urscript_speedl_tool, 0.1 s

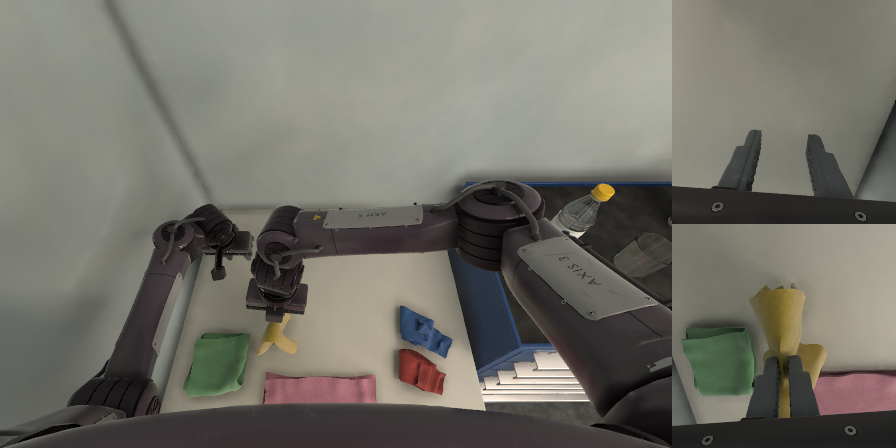R -129 671 237, -18 98 0, 98 18 -4, 8. L -256 729 414, 0 98 21, -100 -1 1, 39. Base. Head 0 54. Camera 1641, 0 82 58, 100 0 0

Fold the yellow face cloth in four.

speedl(in_tool([0.001, 0.003, -0.001, 0.00, 0.00, 0.00]), a=5) # right
rq_move(243) # right
speedl(in_tool([0.000, 0.000, 0.000, 0.00, 0.00, 0.00]), a=5) # left
rq_move(165) # left
set_base([0.000, 0.000, 0.00])
set_head([0.00, 0.00])
